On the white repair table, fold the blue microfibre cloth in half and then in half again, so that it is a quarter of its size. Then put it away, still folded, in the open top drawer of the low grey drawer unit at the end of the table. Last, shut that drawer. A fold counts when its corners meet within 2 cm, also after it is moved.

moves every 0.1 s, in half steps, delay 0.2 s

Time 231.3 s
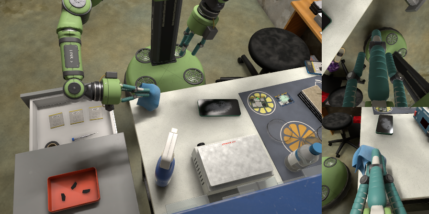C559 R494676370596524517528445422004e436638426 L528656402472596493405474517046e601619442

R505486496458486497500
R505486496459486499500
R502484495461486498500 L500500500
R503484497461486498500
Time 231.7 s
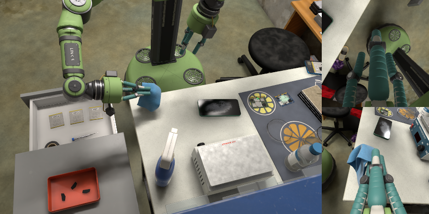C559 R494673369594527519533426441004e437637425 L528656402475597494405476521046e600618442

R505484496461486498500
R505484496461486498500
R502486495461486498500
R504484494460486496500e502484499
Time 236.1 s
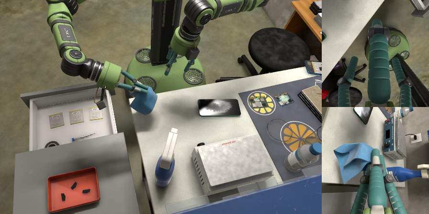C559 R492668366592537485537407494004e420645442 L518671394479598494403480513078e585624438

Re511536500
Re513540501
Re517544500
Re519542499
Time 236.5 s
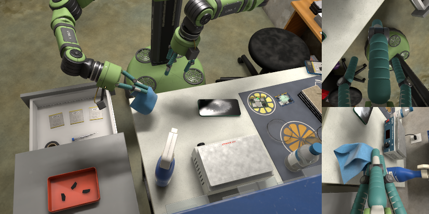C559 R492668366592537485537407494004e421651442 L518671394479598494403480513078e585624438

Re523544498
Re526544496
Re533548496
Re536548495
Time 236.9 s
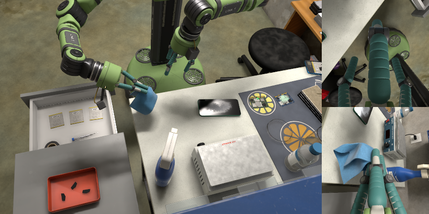C559 R492668366592537485537407494004e424659442 L518671394479598494403480513078e585624438

R500500500500502500500e538546494 L500502500500500500505
R496502500501512502500e518540513 L496508495
R490504497501526502500 L490514491502498499500
R483508496500538500500 L489514493
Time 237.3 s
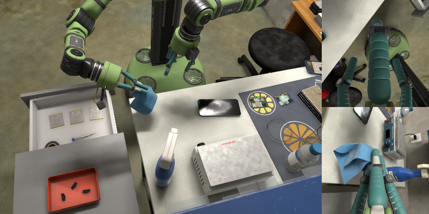C559 R492668366592537484537407494004e431668441 L518671394479598495403480513082e585624438

R481508496499542498500
R481506496499542498500 L499502498
R484506497500540500500
R481506496500540500500
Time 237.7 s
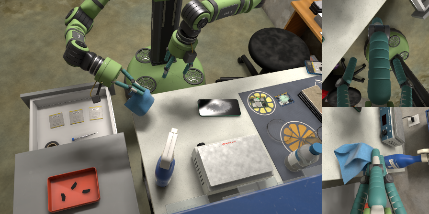C559 R489669366585537464534407485004e427672449 L516673393480598495403480512083e583625438

R482508498500542500500
R482508498500542500500e486512542
R482508498500542500500e495518536
R482508498500540500500
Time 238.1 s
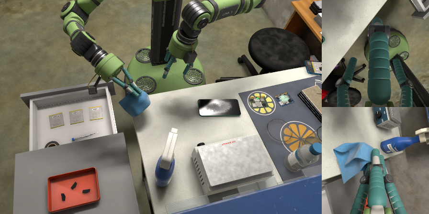C559 R486671365573538443530407477004e421672458 L516673393479598495403480512083e583625438

R480508497500540500500
R480508497499542498500
R480508499499542498500
R480506499500542500500
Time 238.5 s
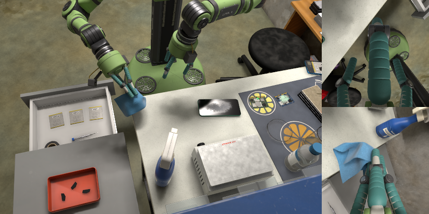C559 R482672365556538426523407470004e421676464 L516673393479598495403480512083e583625438

R478508498500542500500
R480508497500540500500
R480508499500536500500e545538500
R487504499500526500500e529522498
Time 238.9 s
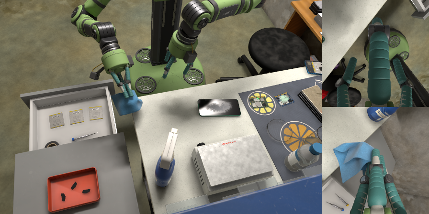C559 R479673365538537415515407466004e427684467 L516673393479598495403480512083e583625438

R493500498500514500500e514510497
R497500499
hold
hold
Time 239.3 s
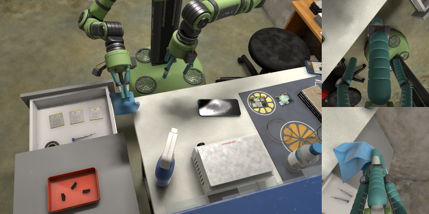C559 R476674365522537410509407464004e433689467 L516673393479598495403480512083e583625438

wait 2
R497508493501504491500
R494516483501508480500
R489524472501512470500
R487528466501514463500
R488530468501514459500
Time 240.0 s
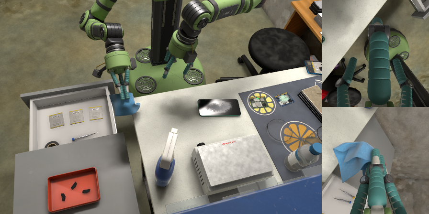C559 R476675363522536410503407463004e434691467 L516673393479598495403480512083e583625438

R491532476502514461500
R494532485506514459500e539524513
R497532493508514460500e537522514
R499532498510514460500
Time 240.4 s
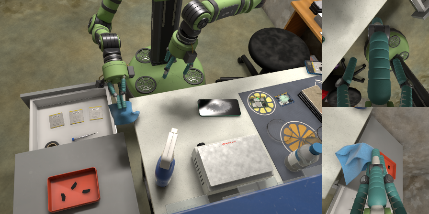C559 R474680358523532408481409463004e442696469 L516673393479598495403480512083e583625438

R503534501510514464500 L501500502499498498494
R507534506509508477500 L510500505500496496500
R512534508505502496500 L523498509502490493485
R515530511503494514500 L542494516506484487500
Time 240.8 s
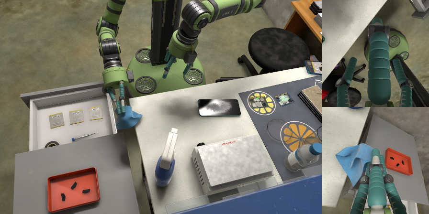C559 R473686357522531408456419462004e450700471 L516673393479598495403480512083e583625438

R520526514501488525500 L558492523508476482484
R525516514499484532500 L568490528509472479500
R525508516498480535500e462484495 L568490528509472479492
R527502515499478537500e456478491 L558492523506476483500
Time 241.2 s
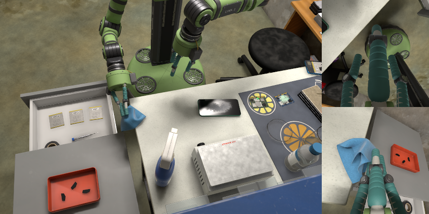C559 R476692359523534409457420459004e451701474 L523672395487599496401487502054e586623439

R525502516499476537500 L540496515506484487500
R527502515497476537500 L521498509503492492500
R528502517497476537500
R532502518499478530500
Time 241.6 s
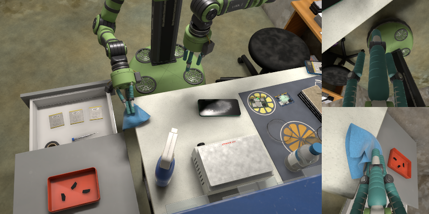C559 R481693361526539412482412456004e444698473 L534671399499600499401499486046e592621439

R535502519500478523500
R542502520502480516500
R547502523502480512500e485486484
R552500523504478509500e489488483
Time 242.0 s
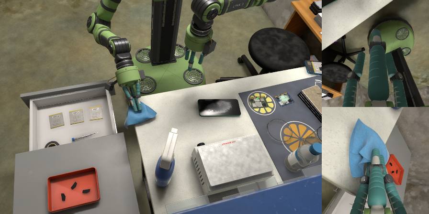C559 R487694365530544415506411456004e440695470 L535671400500600500401500485046e592620440

R549500522504478509500e490488480
R542500520503480507500e495490482
R534502517502486506500e497492486
R521502511501490504500e498494490
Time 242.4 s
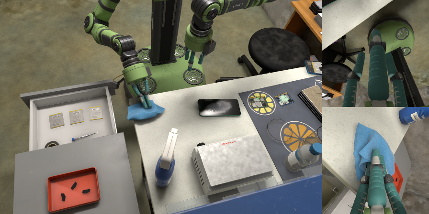C559 R494694368536547420517412456004e438693468 L535671400500600500401500485046e592620440

hold
hold
hold
hold
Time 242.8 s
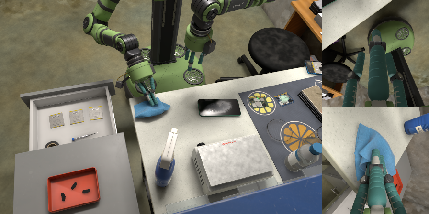C559 R500694371542550424524413456004e437692466 L535671400500600500401500485046e592620440

L492506490497494508496
L482514481493488515489
L472524472490482525500
L463530465488478530493e517526500
L460534462485476534500
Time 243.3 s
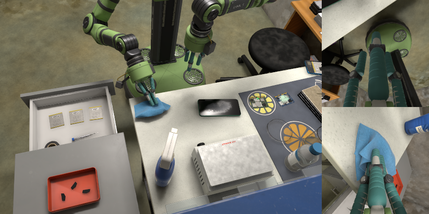C559 R500694371542550424524413456004e437692466 L533672398496600498402496482034e592622439

L459532460483476534493
L459532460483476534500
L459532460483476534493
L460532457485474534500
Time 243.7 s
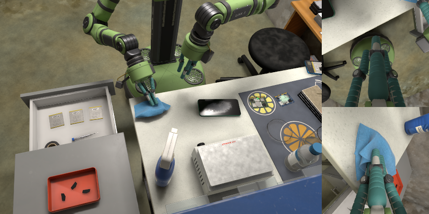C559 R500694371542550424524413456004e437692466 L527677393480597489407478471024e596627439

L459532460485476534496
L459530460485476534500
L462530461483476534494
L464530462484478532500
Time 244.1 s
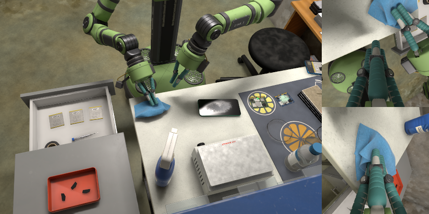C559 R500694371542550424524413456004e437692466 L519683385461588474422453459006e598636440

L469532469488482526500
L476532475493488515500
L481534484497494508500e485520501
L487532488
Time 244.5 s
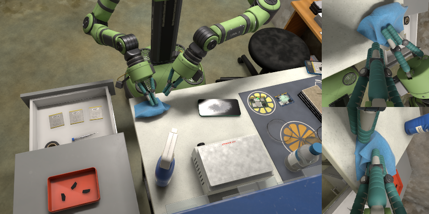C559 R500694371542550424524413456004e437692466 L512689378449576461439436454002e598645441

L489526493
L494516496
R502500499 L499508498
R502500495 L506504500
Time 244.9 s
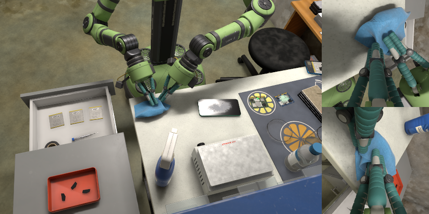C559 R500694371542550424524413456004e437692466 L509694375447574458442433454002e595648441

R505500492 L514504497
R505502490 L523504498
R507502489 L528504496
R506500487 L531504497
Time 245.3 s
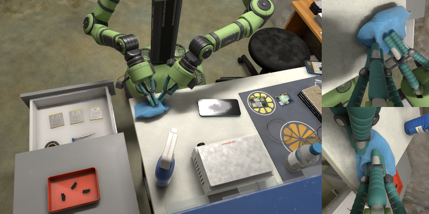C559 R500694370542550424524413456004e438692465 L509695375447574458442432454002e595649441

R506502487 L530504495
R504502488 L530504495
R507502489 L530504495
R507502489 L530504495
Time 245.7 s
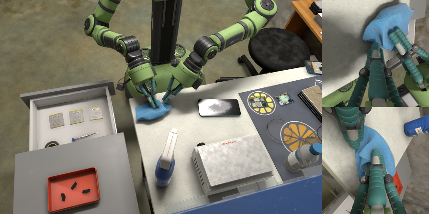C559 R501694368542550424524413456004e439692463 L513695375447574458442432454002e598649442

R507502489 L528502496
L523494498
L515482501
L509462507
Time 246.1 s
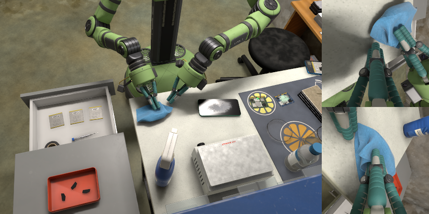C559 R502694366542550424524413456004e440692462 L517695375447574458442432454002e602649443

L508450516e522468500
L510446532
L514446544
L512456543
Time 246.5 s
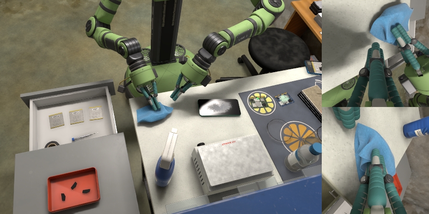C559 R503694366542550424524413456004e441692462 L520690376448574458442433454002e605646443

L510470531
L504486516
hold
hold
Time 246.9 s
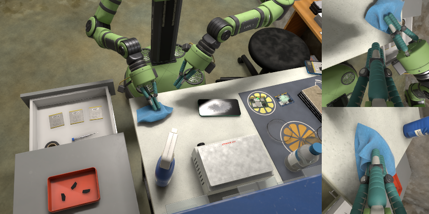C559 R503694366542550424524413457004e440692462 L522681383448574458442433454002e611641444

hold
hold
R501496497501500502511 L505496507503504492510
R502490495501500502527 L509492514509508484511
R502486495 L514488520514512475500
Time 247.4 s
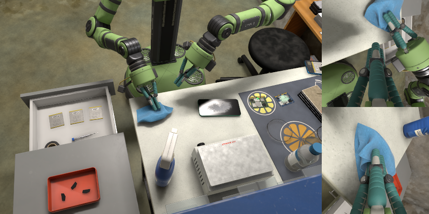C559 R503694366542550424524413456004e441692462 L522681384448574458442433454002e612641445

R502490495502500499518 L517486523516514470507
R498490501 L519486527518516468500
R493492511 L521484528518516468506
R485492527 L520484529518516468500
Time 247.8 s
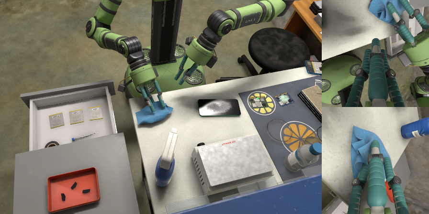C559 R503692365542550424524413456037e441692460 L525679387455583467431444454020e609636443

R479494540e469492531 L520482529518516469507
R474490549506500504500e462484525 L520482529518516469500
R472484549514500508500 L521482528518516468507
R478478538516500509500 L521484526518516468500
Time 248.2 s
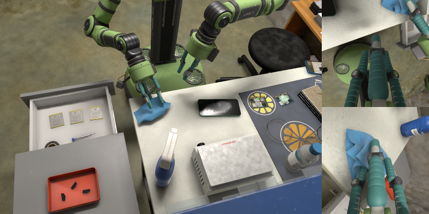C559 R501691368542550424524413456037e438691463 L528676391469593478418462456029e604628441

R486470525516500509503 L521484526518516468504
R488452519519500510500 L518486525517514472500
R485438523522500513500 L516486520514512475500
R485442523522500513500 L511492513509508484500
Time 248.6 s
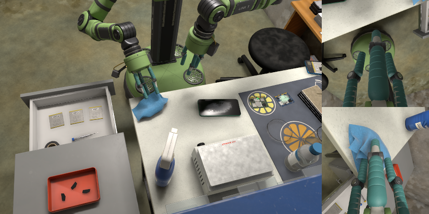C559 R497687377539558429528419449041e433687463 L533672397489599493408487463046e597622440

R490458519517500511500
R495478510
hold
hold
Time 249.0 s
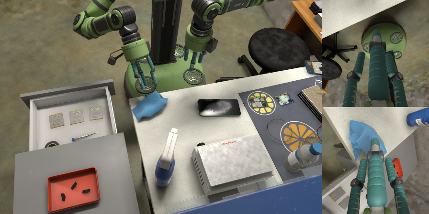C559 R494678380535568436533427440041e432680452 L535671400500600500405500468046e592620440

hold
R495502491509506501500
R492506484517512504500
R486508475526518505500
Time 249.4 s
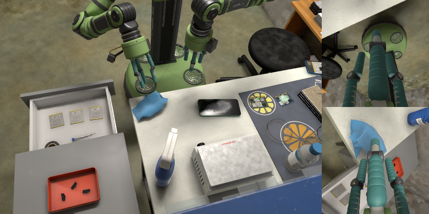C559 R494676381534571438534429438041e432679451 L535671400500600500405500468046e592620440

R485510472531520508503
R482510468533522507500e522462447
R482510468533522507500e515452449
R480510469533524507500e512448453
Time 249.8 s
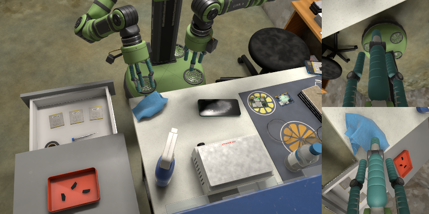C559 R491677377525581447528442424044e436676444 L535671400500600500405500468046e592620440

R480510471533524509500e515450454
R482510470533524509500e521450454
R482508470531522508500e522452457
R482508470531522508500e526452460 Le500492500
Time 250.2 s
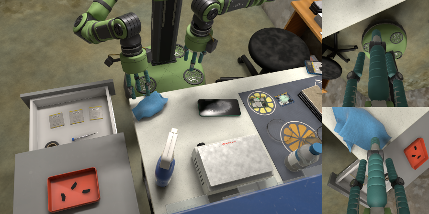C559 R488679372515591461519458411044e439667434 L535671400500600500405500468046e592620440

R480508471533522507500e527452464
R482508470533524507500e531450465
R483508472531522508500e536452465
R486508473528520506500e537454469
